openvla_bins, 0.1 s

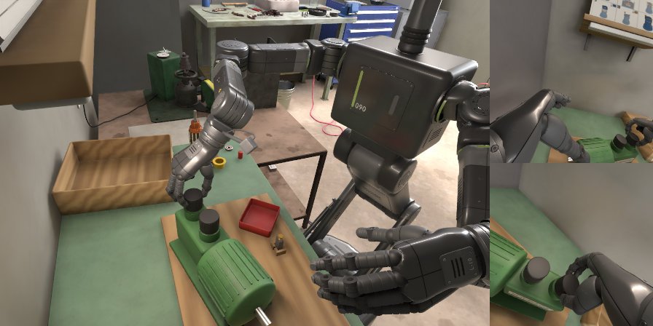R -119 76 692, -6 79 61, -86 28 -44, 35, tips 16 22 124, 25 72 126, 6 72 125, -10 40 60, -21 39 54. L 131 114 392, -67 13 73, 70 -22 68, 96, tips 15 12 123, 21 -106 124, 4 -106 125, -13 -107 122, -28 -104 102. Base. Camera 670, 6 -80 -60

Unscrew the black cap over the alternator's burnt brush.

128 128 128 129 100 108 53 128 126 129 128 129 128 128 130 129 128 129 127 128 129 127 128 128 128 128 128 128 255 128 128 128 128 128 128 128 128 128 128 128 128 128 128 128 128 128 128
